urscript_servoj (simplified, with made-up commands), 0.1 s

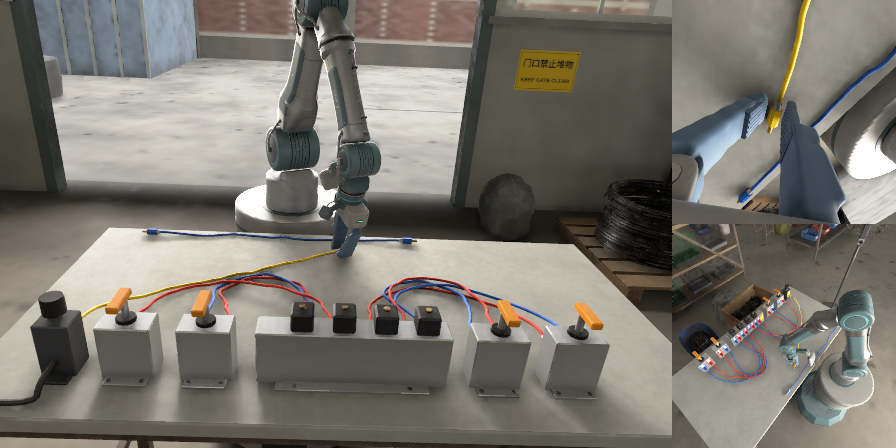R joints -27 17 134 0 46 -90, 304 136 821, -25 -13 -96, -86 -43 28, 22. Torso joints 62. Base. Camera 1413 101 1369, -91 2 -40, 0 100 4
servoj([-0.4635, 0.2889, 2.3350, -0.0022, 0.7998, -1.5672])
rq_move(194)
set_torso([0.062])
set_base([0.000, 0.000, 0.0000])

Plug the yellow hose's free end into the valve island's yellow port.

servoj([-0.4639, 0.3085, 2.3514, -0.0043, 0.7617, -1.5693])
set_base([0.000, 0.000, 0.0001])
